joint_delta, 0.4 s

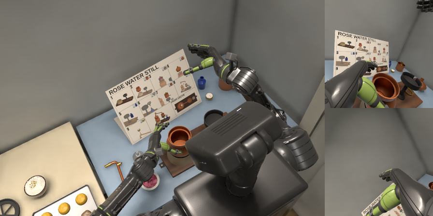R joints 38 27 -9 139 22 -87 101, 494 -159 501, 64 72 -26, 76 -65 8, 96, tips 15 -12 123, 21 106 124, 4 106 125, -13 107 122, -28 104 102. L joints 36 42 -72 115 5 -23 105, 418 -28 185, 0 -84 -54, -98 11 -17, 96, tips 15 19 119, 21 -113 121, 4 -113 122, -13 -113 118, -28 -111 98. Torso joints 467. Base. Camera -158 243 1274, 54 -23 -81, -49 -87 -9

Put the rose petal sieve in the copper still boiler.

L564574437557543436479500t500500501i500499499m501500500r500500500l500499500 B500500500
